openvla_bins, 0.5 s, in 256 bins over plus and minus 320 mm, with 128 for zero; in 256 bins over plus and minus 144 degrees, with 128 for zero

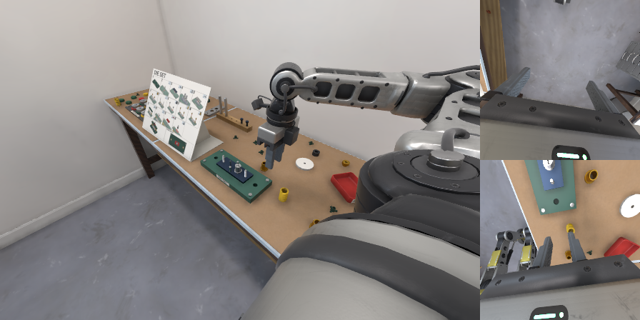R 93 1 496, 0 76 64, 66 -48 57, 31. L -424 52 130, 0 76 65, -70 46 -55, 110. Base. Head -46 40. Camera 1267, 0 -76 -64

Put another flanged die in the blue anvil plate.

128 128 128 128 128 128 72 128 128 128 128 128 128 255 146 128 128 128 128
